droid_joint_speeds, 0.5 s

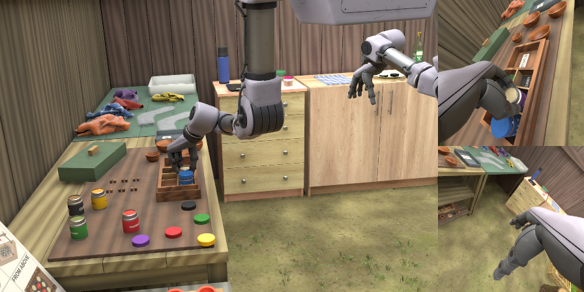R joints -9 16 120 11 -74 9, 430 -330 245, 0 0 -100, 100 0 0, 96, tips 15 -12 123, 26 105 124, 5 106 125, -16 106 122, -40 102 103. L joints -1 -2 78 -27 -48 43, 465 307 75, -1 0 -100, -86 -51 0, 35, tips 15 -21 124, 23 -72 125, 5 -72 125, -12 -42 56, -28 -41 51. Torso joints 661. Base. Camera -873 622 600, 90 -29 -31, -32 -95 -5

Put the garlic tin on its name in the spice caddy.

[0.00, 0.00, 0.00, 0.00, 0.00, 0.00, 0.00, 0.000, 0.000, 0.000, 0.000, 0.000, 0.000, 0.000, 0.000, 0.000, 0.000, 0.000, 0.000, 0.000, 0.000, 0.000, 0.00, 0.00, 0.00, 0.00, 0.00, 0.00, 0.58, -0.002, 0.042, 0.010, 0.001, -0.027, 0.005, 0.000, -0.025, 0.006, 0.000, 0.000, 0.000, 0.000, 0.000, 0.000, 0.000, 0.000, 0.000, 0.000]
